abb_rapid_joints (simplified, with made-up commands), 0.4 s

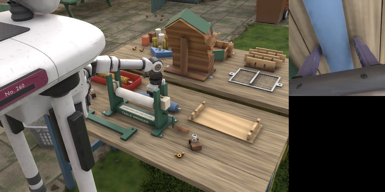R joints -42 86 105 74 90 74 60, 841 57 804, 0 0 -100, 100 -5 0, 64. Torso joints 677. Base. Camera -217 -623 1636, 69 49 -53, 55 -83 -6
MoveAbsJ [-42.1,85.9,104.9,74.2,90.0,74.4,59.9], v10, fine, tool0;
g_MoveTo 64.4;
Set_torso [677.1];
Set_base [0.0,0.0,0.0];

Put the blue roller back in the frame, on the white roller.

MoveAbsJ [-42.0,85.8,104.9,74.3,90.1,74.2,59.8], v10, fine, tool0;
g_MoveTo 24.4;
Set_base [0.0,0.1,0.0];
